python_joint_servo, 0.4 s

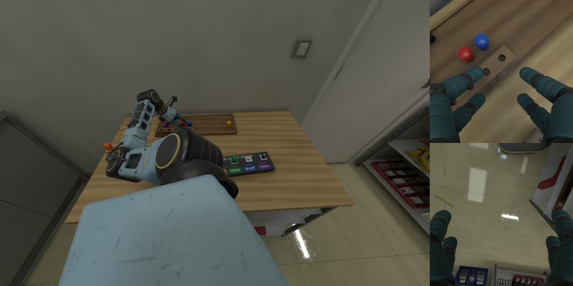R joints 128 50 -117 116 -67 83 149, 411 -181 274, 0 0 -100, 0 100 0, 112, tips 19 -66 131, 19 66 131, -19 66 131, -19 -66 131. L joints -50 26 89 84 74 -80 52, 53 732 112, 45 25 -86, 56 -83 5, 41, tips 19 28 131, 19 -29 131, -19 -28 131, -19 28 131. Torso joints 718. Base. Head 74 47. Camera 73 78 618, 18 65 -73, 96 -27 0
right.servo_j([2.242, 0.867, -2.043, 2.023, -1.165, 1.454, 2.601])
right.gripper.move(0.112)
right.move_thumb(0.019, -0.066, 0.131)
right.move_index(0.019, 0.066, 0.131)
right.move_middle(-0.019, 0.066, 0.131)
right.move_ring(-0.019, -0.066, 0.131)
left.servo_j([-0.878, 0.451, 1.554, 1.470, 1.290, -1.388, 0.900])
left.gripper.move(0.041)
left.move_thumb(0.019, 0.028, 0.131)
left.move_index(0.019, -0.029, 0.131)
left.move_middle(-0.019, -0.028, 0.131)
left.move_ring(-0.019, 0.028, 0.131)
torso.move(0.718)
base.move(0.000, 0.000, 0.000)
head.move(1.295, 0.825)

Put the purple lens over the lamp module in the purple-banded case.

left.servo_j([-0.881, 0.587, 1.576, 1.192, 1.147, -1.270, 1.078])
left.gripper.move(0.040)
left.move_index(0.019, -0.028, 0.131)
head.move(1.292, 0.824)
